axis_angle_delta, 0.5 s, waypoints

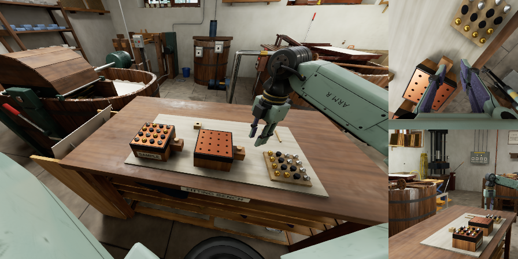R 643 21 163, 0 0 -100, -61 -79 0, 32. Base. Camera 229 43 486, 66 39 -64, 51 -86 0

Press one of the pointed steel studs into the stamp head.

position: 1.5 -18.3 -4.0; rotation: -0.03 -0.01 1.00 11.3
base: 0.0 0.0 0.0
